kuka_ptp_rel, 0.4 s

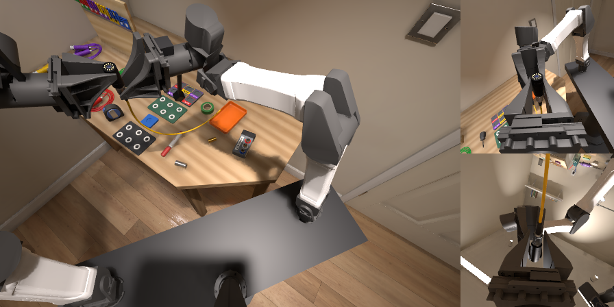R joints 30 15 91 -36 19 6, 388 79 403, -21 97 11, -96 -18 -21, 26. L joints 8 10 68 75 16 107, 376 79 459, -1 -97 -25, -98 6 -17, 22. Camera 16 -23 689, 46 -17 -87, -35 -94 0

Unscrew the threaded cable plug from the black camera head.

R: PTP_REL {A1 -0.29, A2 1.57, A3 -2.15, A4 -0.32, A5 -2.98, A6 1.02}
R: GRIP(13.1)
L: PTP_REL {A1 -0.01, A2 0.00, A3 0.00, A4 -0.13, A5 0.03, A6 -0.03}
L: GRIP(11.9)
